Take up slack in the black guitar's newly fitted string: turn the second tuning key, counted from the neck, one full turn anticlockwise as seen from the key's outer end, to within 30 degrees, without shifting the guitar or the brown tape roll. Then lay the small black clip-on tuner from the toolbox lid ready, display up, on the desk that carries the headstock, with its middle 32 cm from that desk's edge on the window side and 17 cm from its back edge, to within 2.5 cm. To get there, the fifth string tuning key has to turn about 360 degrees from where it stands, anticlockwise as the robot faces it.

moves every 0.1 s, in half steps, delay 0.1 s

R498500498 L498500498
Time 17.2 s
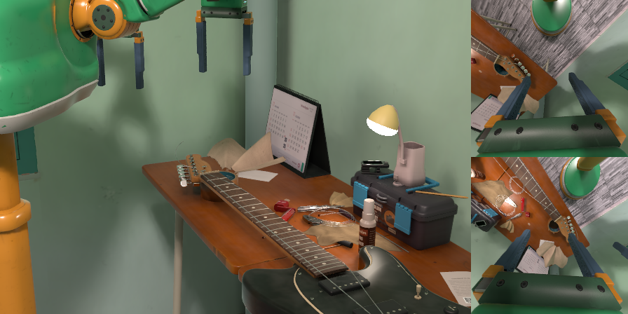C518 R496574605499600501405499532080e497515554 L439586634500600500405500532080e388534641

R498504498 L498504498
R498518498e500518502 L498518498e502518500
R496534498e500534502 L496534498e500536500
R496544498e500544502 L496546498e500544500
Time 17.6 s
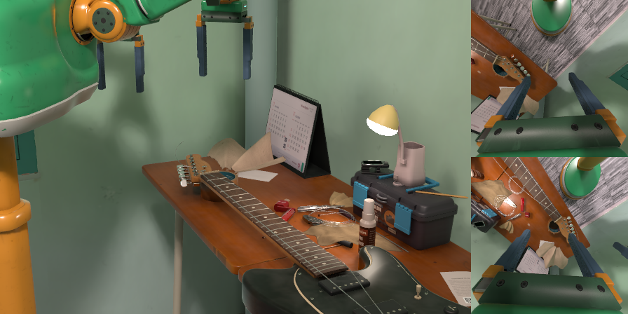C518 R496578605499600501405499532080e497516554 L439589634500600500405500532080e388536641

R498552498e502548502 L498552500e502548500
R498546498e502546502 L498546500e502546500
R498538498e500540502 L498540498e502542500
R498536498e500538502 L496538498e502538500
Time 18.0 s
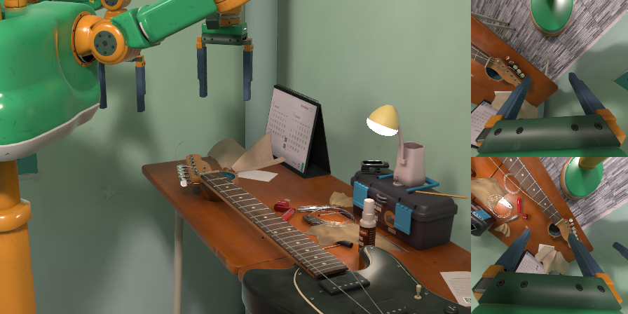C518 R496588605499600500405499532080e498527554 L439600635500600500405500532080e388546641

R498530498e498534502 L496530498e502534498
R496516498e496524500 L498514498e502522498
hold
R498498498
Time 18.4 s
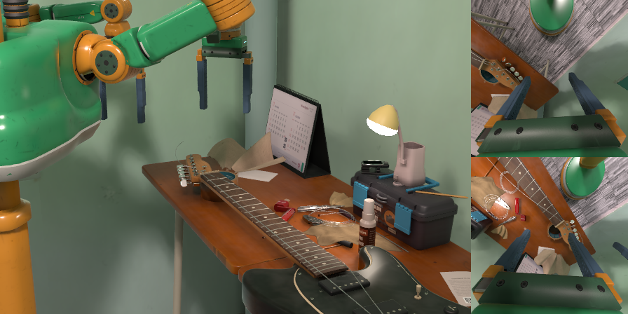C518 R496593605499600501405499532080e497534554 L439605635500600500405500532080e388553641

hold
hold
L499508512503498488500
L500514524504496476491
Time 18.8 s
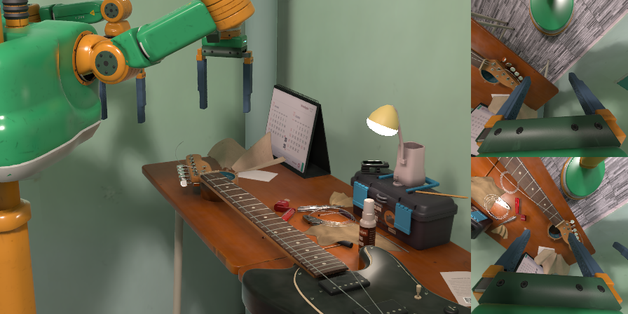C518 R496593605499600501405499532080e497534554 L439605635501600500405501532080e388553641

L498516524503492468500
L502516520505490465481
L505518512503488464500
L509520505501488464488
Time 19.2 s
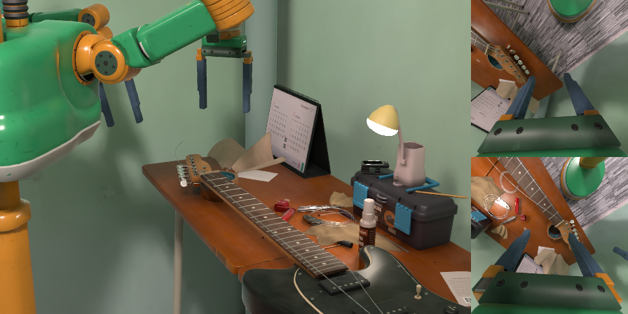C518 R496593605499600501405499532080e497534554 L440609640526597504406524526060e376558646

L510518497501488466500
L509518491499486466488
L511516487497484466500
L510516483495484466490
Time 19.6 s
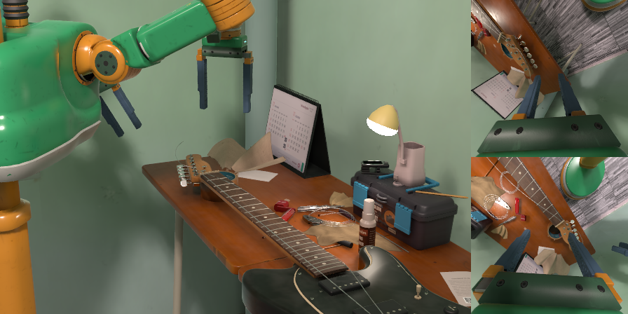C518 R496593605499600501405499532080e497534554 L443613640550586508414548517036e364566647

L512516481495484466500
L514516477493484467493
L514516475489484467500
L514516475489486467496
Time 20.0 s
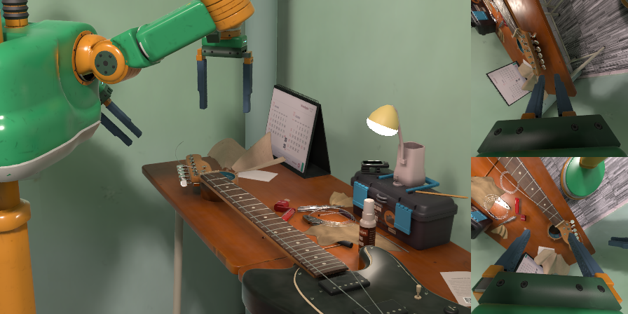C518 R496593605499600501405499532080e497534554 L446617635569572511428569504019e356577644

L516514474489486467500
L516514474487486469500
L516512476485488471500e481564444
L514510481488490475500e484582413
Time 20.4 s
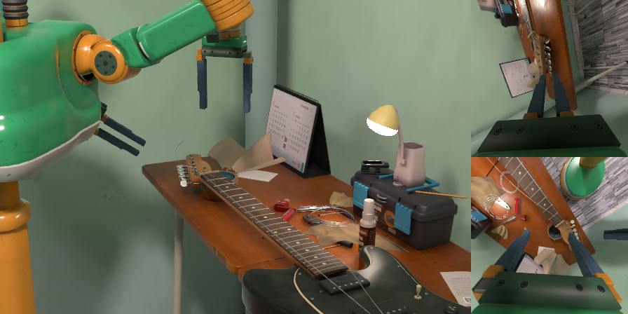C518 R496593605499600501405499532080e497534554 L450620630583555513446584489015e351590636

L512512483488490477500e489586387
L512516481486490475500e493568384
L514518479481488472500e496544398
L516518478479490470500e502528417
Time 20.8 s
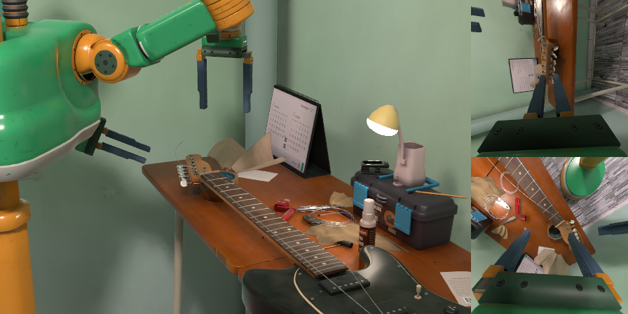C518 R496593605499600501405499532080e497534554 L454623626591539514465590476015e348607614

L518518478479492470500e506518437
L518516480477492470500e510512459
L520514480475494470500e512506481
L521514484475496472500
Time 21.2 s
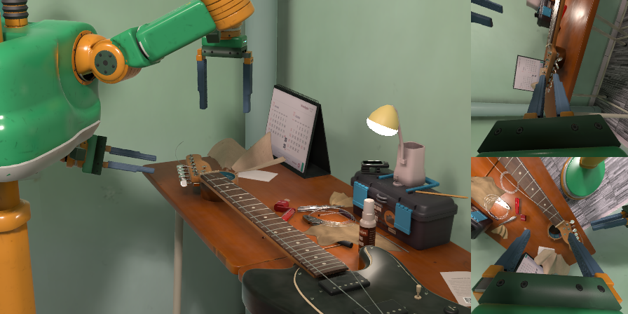C518 R496593605499600501405499532080e497534554 L458627622597520515488590459015e350611600

L519514488475496472500
L515514491475498474500
L516514495480498480500
L522516496489500487500
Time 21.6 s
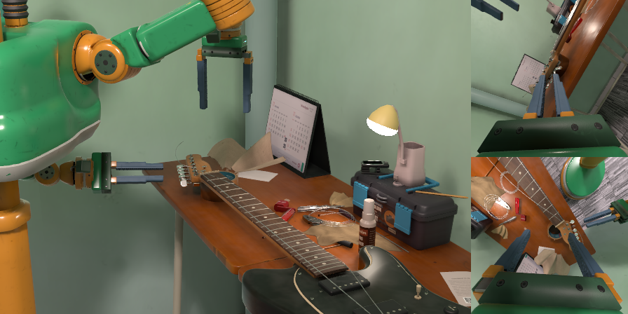C518 R496593605499600501405499532080e497534554 L462630620599503516506582443015e354611604

L524516498
L514510499
L502502498500500500500
hold
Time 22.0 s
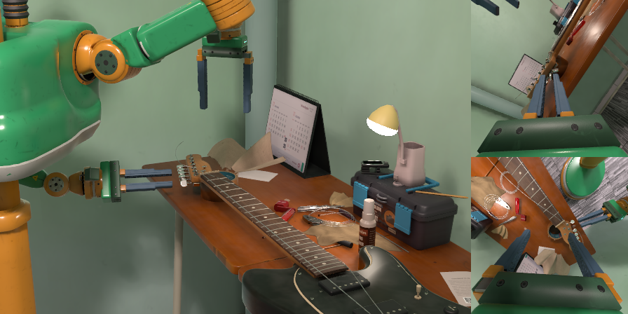C518 R496593605499600501405499532080e497534554 L467633620599500516510580441015e361611607

hold
L498500500
hold
L502506504498500500500
L509512511
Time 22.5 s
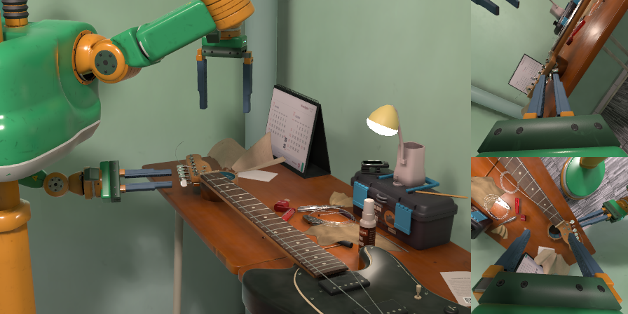C518 R496593605499600501405499532080e497534554 L466633620599500516510580441015e361611607

L513510511498500500500
L517504506
L514500503
L508498499
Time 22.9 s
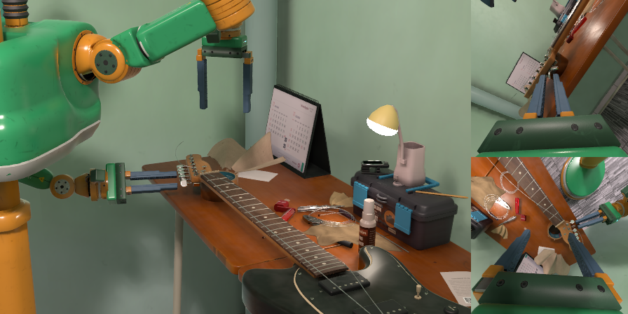C518 R496593605499600501405499532080e497534554 L470635622599500516510579439015e365611609

L502500500
L500500500
hold
hold
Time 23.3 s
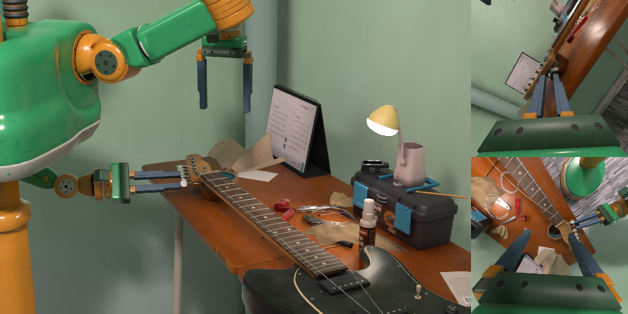C518 R496593605499600501405499532080e497534554 L471635622599500516510579439015e366611609

L498500498500500500485
hold
hold
hold
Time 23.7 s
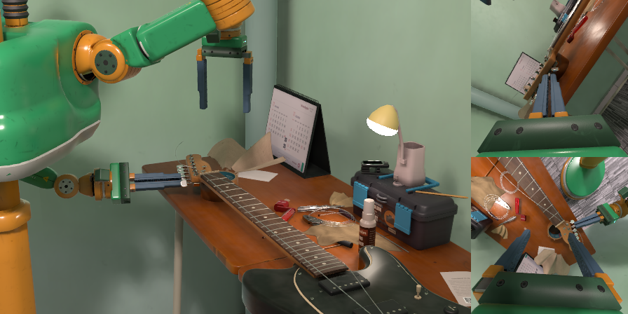C518 R496593605499600501405499532080e497534554 L471635622599500516510579439004e366611609

L498500498494500499500
L498500498476500496500
L498500498467500495500
L498500498480500496500
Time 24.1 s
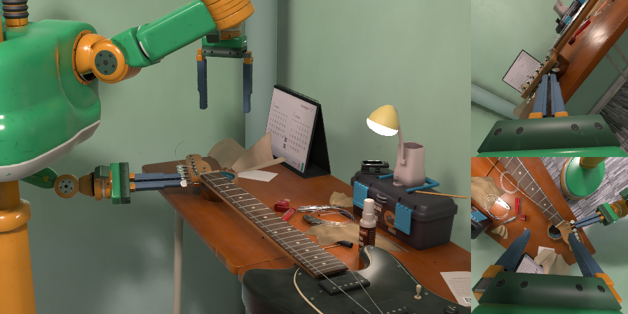C518 R496593605499600501405499532080e497534554 L471635622599500516511571431004e367611609

L498500498492500499518
hold
hold
hold
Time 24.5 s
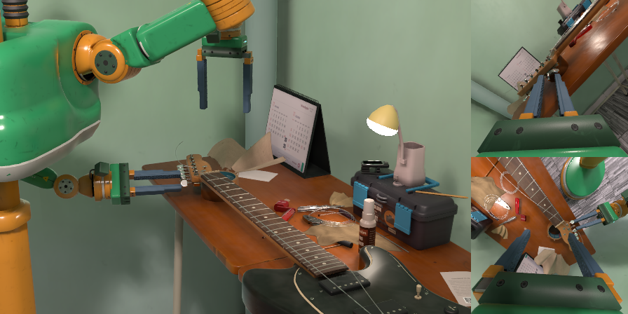C518 R496593605499600501405499532080e497534554 L471635622599500516512566426022e367611610

L498498502514500501500
L498498502553500507500
L500500500580500513500
L504500498569500510500e506500499
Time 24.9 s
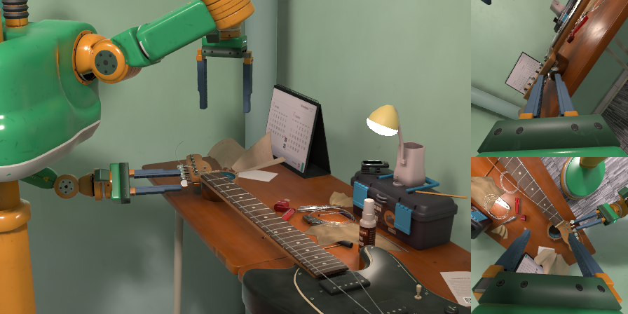C518 R496593605499600501405499532080e497533554 L471635622599500516509583446022e367611609

L506500499547500508500
L506500501537500507500
L504498500543500506500e508496503
L500498500565500510500
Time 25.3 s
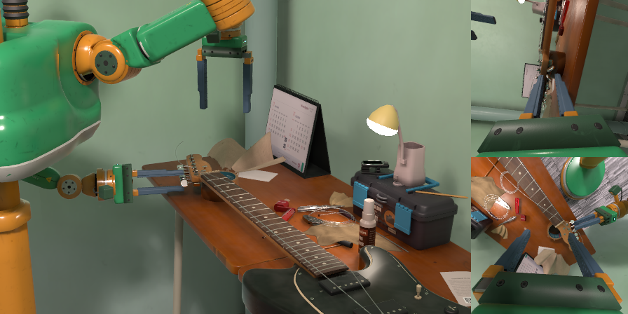C518 R496593605499600501405499532080e497534554 L473635622599500516503598481022e368611609

L498500500586500514500e502498502
L498500498594500515500
L498500498584500512500e502500500
L500500498547500508500
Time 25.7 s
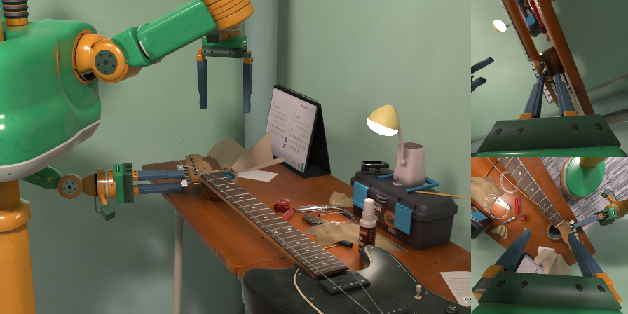C518 R496593605499600501405499532080e497533554 L473635622599500516493591542022e368610609

L500498500514500503500
L498498498
hold
L498500500500500500487
hold
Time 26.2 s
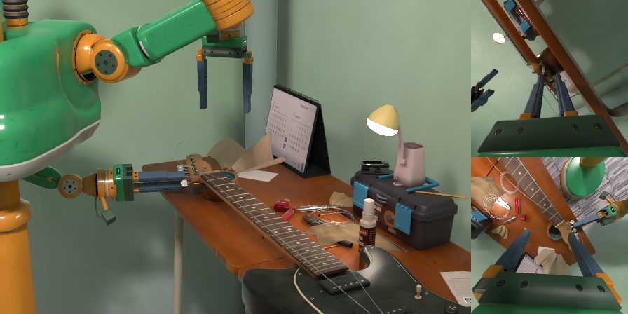C518 R496593605499600501405499532080e497533554 L473635622599500516491584553022e368611609

hold
hold
L498500498488500497500
L498500498451500493500
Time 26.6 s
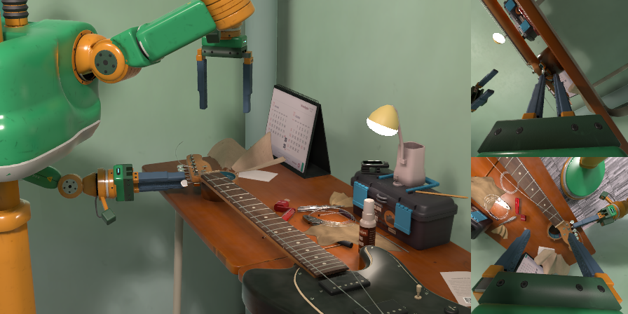C518 R496593605499600501405499532080e497533554 L473635622599500516491585552017e369610609

L498500498418500488500
L498500498406500485500
L498500498404500485500
L498500498402502485500
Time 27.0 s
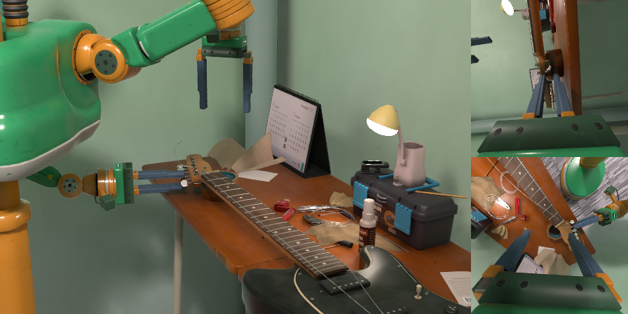C518 R496593605499600501405499532080e497533554 L473635622599500517501600496017e369610611

L498502498412502486500
L498502498445500491500
L498502498476500496510
L498502498492500499505
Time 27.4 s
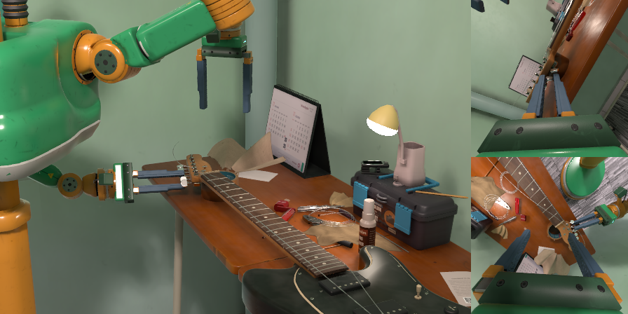C518 R496593605499600501405499532080e497533554 L473635623599500516509584446017e370608614

hold
hold
L498498498514500503500
L498498498553500509500
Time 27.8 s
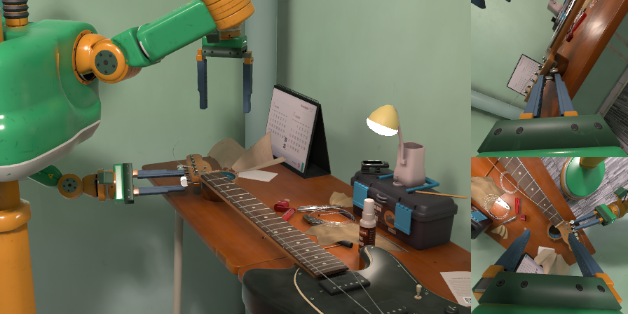C518 R496593605499600501405499532080e497534554 L473635622599500516509583445022e370608614

L498498500588500514500
L498500500600500515500
L498500500602500515500
L498500500604500516500
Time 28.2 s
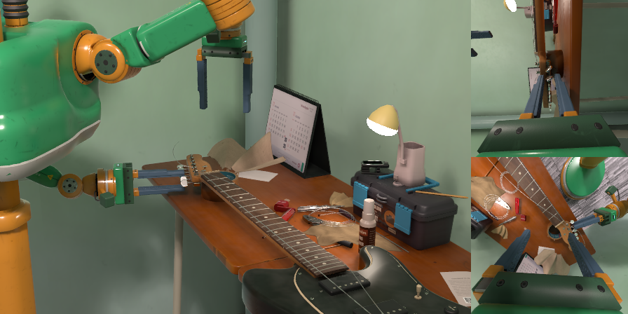C518 R496593605499600501405499532080e497533554 L473635622599500516499600506022e369609612

L498500498590500516500
L498498498551500507500
hold
hold
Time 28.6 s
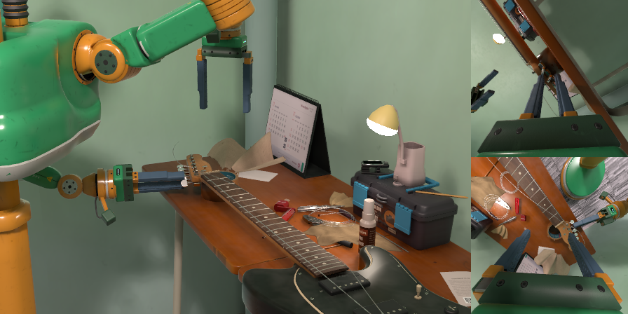C518 R496593605499600501405499532080e497533554 L473635622599500516491583555022e369610609

hold
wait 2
L498498496
hold
hold
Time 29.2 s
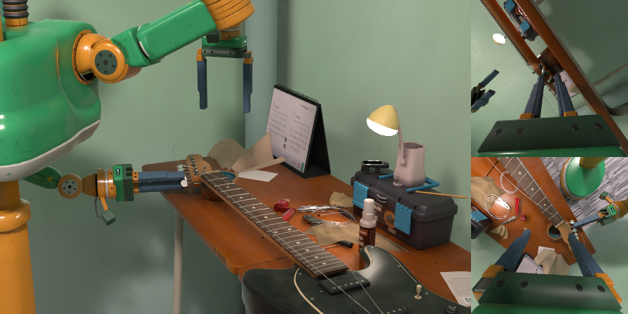C518 R496593605499600501405499532080e497534554 L473635622599500516491583555022e369610609

L498500498500500500478
hold
hold
hold
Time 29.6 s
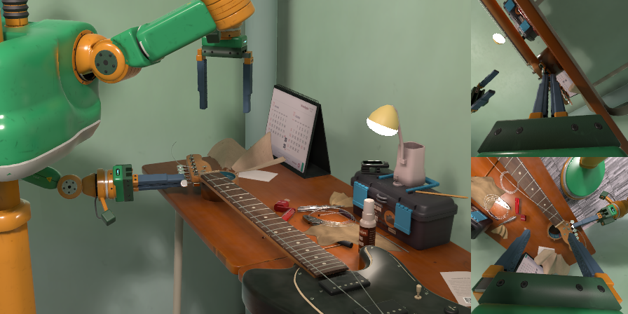C518 R496593605499600501405499532080e497534554 L473635622599500516491583555004e368610609

L498498498502500500505
hold
hold
L494500499
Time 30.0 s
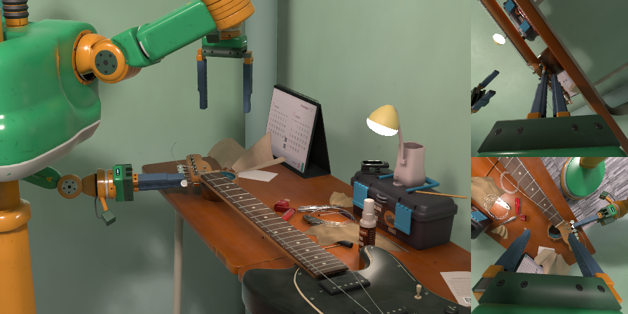C518 R496593605499600501405499532080e497534554 L473635622599500516491583555008e368611609

L488500499
L488500497
hold
L498498498
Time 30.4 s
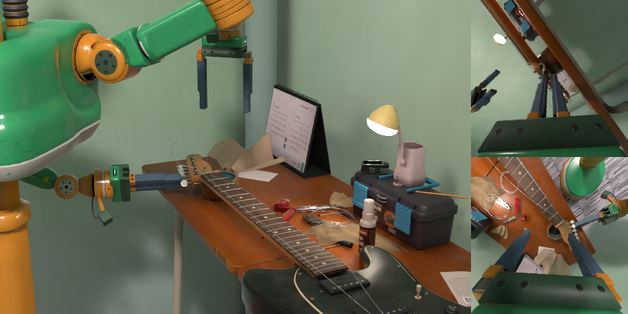C518 R496593605499600501405499532080e497533554 L471635622599500516491583555008e367611609

L498498500500500500492
hold
hold
hold
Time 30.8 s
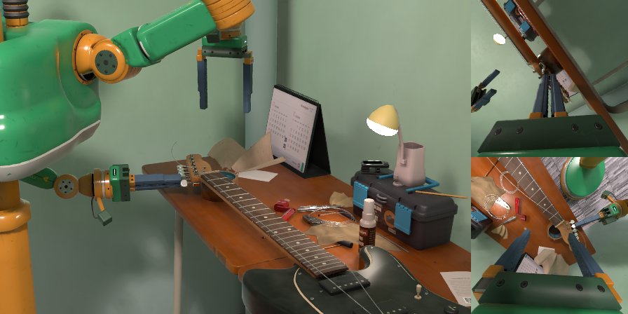C518 R496593605499600501405499532080e497533554 L471635622599500516491583555004e366611609

L498498498498500498500
L498498498471500495500
L498498498437500490500
L498498498416502486500
L498498498410502484500
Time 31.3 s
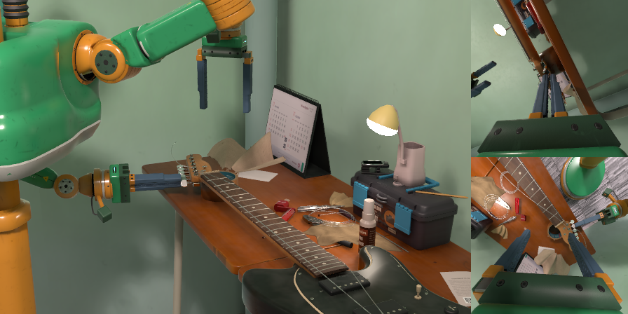C518 R496593605499600501405499532080e497533554 L471635622599500517494594534004e367610610

L498498498410500486500
L498500498408500487500
L498500498410500484500
L498500498410502484500
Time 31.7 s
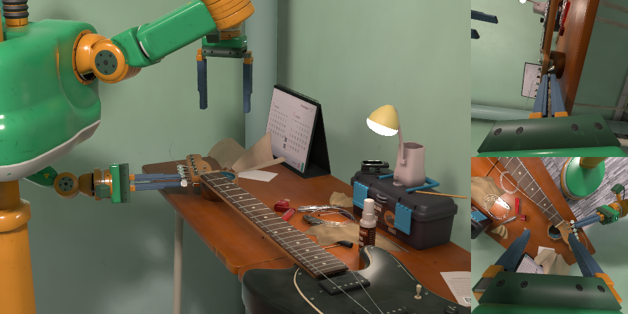C518 R496593605499600501405499532080e497534554 L471635622599500517505594467004e367609613

L498500498435502490500
L498500498467500495518
hold
L500500498498500500500
